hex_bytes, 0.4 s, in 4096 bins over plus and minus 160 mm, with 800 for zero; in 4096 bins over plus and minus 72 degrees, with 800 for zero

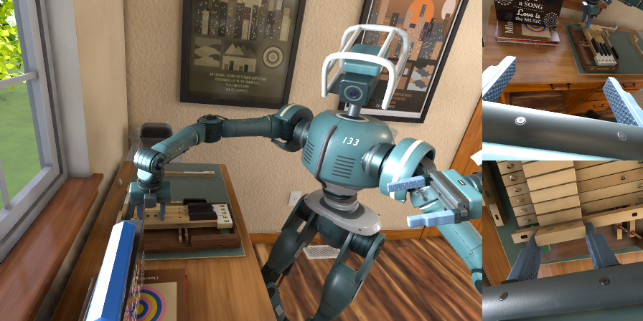R -214 530 749, -2 98 18, 97 -2 24, 51. L 370 273 519, -90 41 15, 12 -9 99, 110. Base. Camera 631, 4 39 92, 99 -11 0

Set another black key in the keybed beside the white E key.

7CB7FD903800800800A32800800800800800800000800800800
